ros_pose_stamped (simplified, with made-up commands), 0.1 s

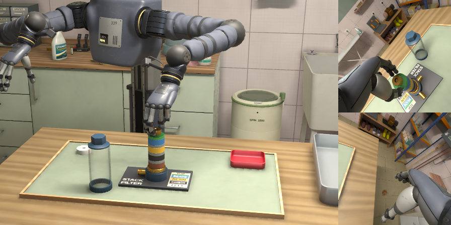R 593 8 241, 0 0 -100, 100 0 0, 96, tips 15 -12 123, 21 106 124, 4 106 125, -13 107 122, -28 104 102. L 527 540 179, -1 0 -100, -99 -11 1, 38, tips 15 -20 124, 24 -73 125, 6 -73 125, -10 -40 66, -22 -39 59. Base. Camera 1605 1353 693, -77 -55 -33, -58 81 0
right_pose: {position: {x: 0.5934, y: 0.0075, z: 0.2414}, orientation: {x: -0.707, y: -0.707, z: 0.000, w: 0.000}}
right_gripper: {position: 0.0960}
right_thumb: {thumb_x: 0.0150, thumb_y: -0.0120, thumb_z: 0.1231}
right_index: {index_x: 0.0211, index_y: 0.1056, index_z: 0.1242}
right_middle: {middle_x: 0.0040, middle_y: 0.1063, middle_z: 0.1253}
right_ring: {ring_x: -0.0125, ring_y: 0.1067, ring_z: 0.1216}
right_little: {little_x: -0.0282, little_y: 0.1044, little_z: 0.1022}
left_pose: {position: {x: 0.5265, y: 0.5401, z: 0.1790}, orientation: {x: 0.744, y: -0.669, z: -0.002, w: 0.002}}
left_gripper: {position: 0.0383}
left_thumb: {thumb_x: 0.0150, thumb_y: -0.0202, thumb_z: 0.1242}
left_index: {index_x: 0.0236, index_y: -0.0735, index_z: 0.1252}
left_middle: {middle_x: 0.0063, middle_y: -0.0735, middle_z: 0.1254}
left_ring: {ring_x: -0.0099, ring_y: -0.0402, ring_z: 0.0659}
left_little: {little_x: -0.0216, little_y: -0.0392, little_z: 0.0594}
base: {forward: 0.0000, left: 0.0000, turn_left: 0.000}

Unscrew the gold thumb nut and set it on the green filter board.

right_pose: {position: {x: 0.5935, y: 0.0075, z: 0.2413}, orientation: {x: -0.707, y: -0.707, z: 0.000, w: 0.000}}
left_pose: {position: {x: 0.5272, y: 0.5410, z: 0.1791}, orientation: {x: 0.623, y: -0.782, z: -0.003, w: 0.002}}
left_gripper: {position: 0.0389}
left_thumb: {thumb_x: 0.0145, thumb_y: -0.0198, thumb_z: 0.1247}
left_index: {index_x: 0.0236, index_y: -0.0736, index_z: 0.1252}
left_little: {little_x: -0.0214, little_y: -0.0392, little_z: 0.0589}
